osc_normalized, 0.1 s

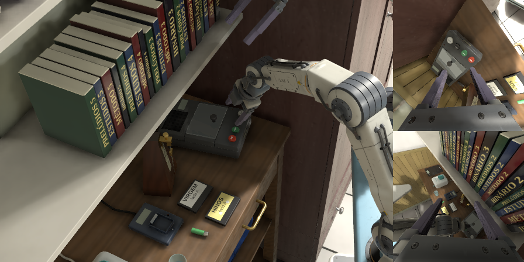R 672 -138 505, 63 44 -64, 57 -82 0, 80. L 700 -194 172, 35 -29 -89, -48 76 -43, 57. Camera 545 859 1257, 17 -66 -74, -98 -17 -8

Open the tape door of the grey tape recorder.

[0.000, 0.000, 0.000, 0.000, 0.000, 0.000, -1.00, 0.028, -0.062, -0.052, 0.114, -0.089, -0.116, -0.35]
